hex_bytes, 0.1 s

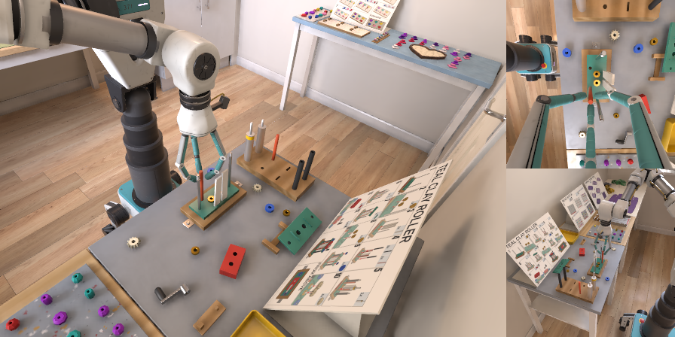R -80 514 503, 2 100 1, 35 0 -94, 19, tips 0 -16 200, 14 8 200, -14 8 200. Base. Camera 637, 7 69 72, 100 -10 0

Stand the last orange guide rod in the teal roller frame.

808800764800800800E3A800800800800800800800800800800800800
